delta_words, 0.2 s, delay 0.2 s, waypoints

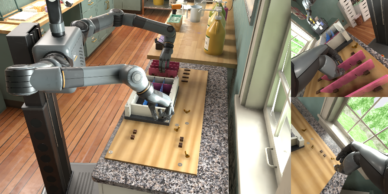R 60 659 866, -1 100 0, 100 1 8, 14, tips 17 32 124, 25 62 124, 6 62 125, -13 40 67. L 111 817 1556, -3 99 -11, 23 12 97, 18, tips 17 -29 123, 25 -64 125, 6 -63 125, -13 -40 67. Base. Camera 874, 0 55 84, 100 0 0

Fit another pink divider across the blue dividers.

R right 0 tipaway 0t500500500i500500500m500500500r500500499 L up 1 tipaway 0 close 10t500495500i500505500m500505500r500500499 B500500500
